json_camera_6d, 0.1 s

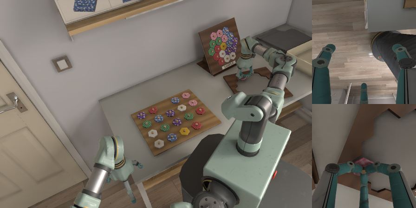R 559 -178 1432, 14 71 69, 16 68 -72, 8, tips 0 -13 132, 10 6 132, -10 6 132. L -115 312 887, 14 70 70, 61 -61 50, 142, tips 0 82 147, 71 -41 147, -71 -41 147. Base. Camera 1781, -14 -70 -70
{"right": {"position": [0.559, -0.178, 1.432], "rotation": [0.979, -0.205, 0.018, 0.155, 0.676, -0.720], "gripper": 0.008, "thumb": [0.000, -0.013, 0.132], "index": [0.010, 0.006, 0.132], "middle": [-0.010, 0.006, 0.132]}, "left": {"position": [-0.115, 0.312, 0.887], "rotation": [-0.781, -0.357, 0.513, 0.610, -0.614, 0.501], "gripper": 0.142, "thumb": [0.000, 0.082, 0.147], "index": [0.071, -0.041, 0.147], "middle": [-0.071, -0.041, 0.147]}, "base": [0.000, 0.000, 0.000]}

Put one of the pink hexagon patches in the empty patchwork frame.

{"right": {"position": [0.561, -0.170, 1.439], "rotation": [0.980, -0.201, 0.013, 0.149, 0.678, -0.720], "gripper": 0.000, "thumb": [0.000, -0.006, 0.127], "index": [0.000, 0.002, 0.125], "middle": [0.001, 0.001, 0.125]}, "left": {"position": [-0.115, 0.312, 0.887], "rotation": [-0.781, -0.357, 0.512, 0.610, -0.615, 0.500], "gripper": 0.142, "thumb": [0.000, 0.082, 0.147], "index": [0.071, -0.041, 0.147], "middle": [-0.071, -0.041, 0.147]}, "base": [0.000, 0.000, 0.000]}
